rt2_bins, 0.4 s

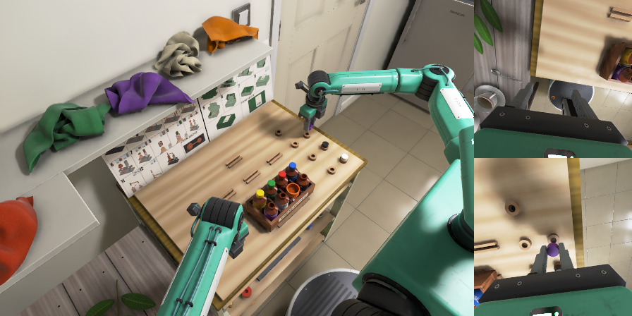R 610 -302 75, 0 0 -100, 1 -100 0, 23. L 407 305 183, 0 0 -100, 1 -100 0, 80. Base. Camera 163 466 953, 47 -40 -79, -68 -74 -3

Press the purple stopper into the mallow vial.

0 114 164 183 128 128 128 226 128 128 128 128 128 128 69 128 128 128
